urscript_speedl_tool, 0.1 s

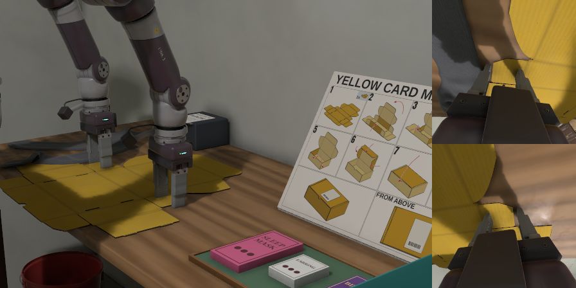R -99 461 1305, -3 100 5, 58 6 -81, 56. L -288 460 1571, 4 100 -5, 58 -6 -82, 56. Base. Camera 475, 0 26 97, 100 1 0

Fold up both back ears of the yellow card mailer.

speedl(in_tool([0.003, -0.008, -0.001, 0.00, 0.00, 0.00]), a=5) # right
rq_move(103) # right
speedl(in_tool([0.000, 0.005, 0.000, 0.00, 0.00, 0.00]), a=5) # left
rq_move(103) # left
set_base([0.000, 0.000, 0.00])
